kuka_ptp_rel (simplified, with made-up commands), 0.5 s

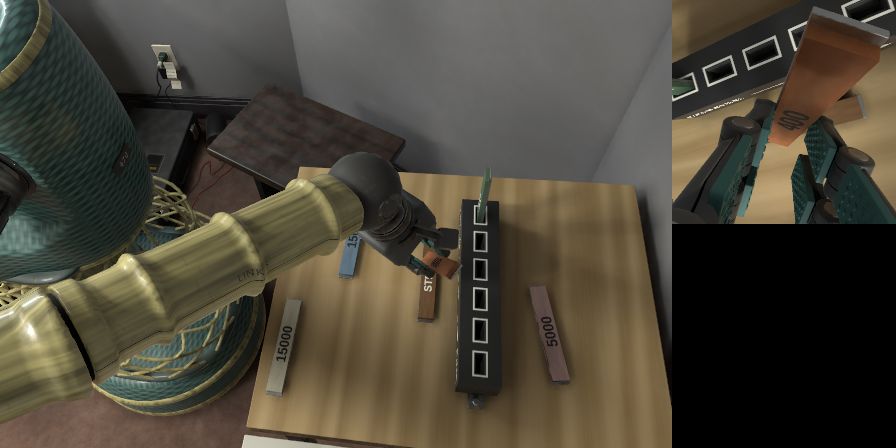R joints 136 39 46 111 -69 -49 91, 755 -132 123, 31 22 -93, -49 -80 -35, 24. Torso joints 469. Camera 768 -529 850, -18 50 -85, 98 20 -9

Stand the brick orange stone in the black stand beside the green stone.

PTP_REL {A1 3.10, A2 -12.01, A3 -1.96, A4 0.08, A5 -22.33, A6 2.50, A7 -9.39}
GRIP(0.5)
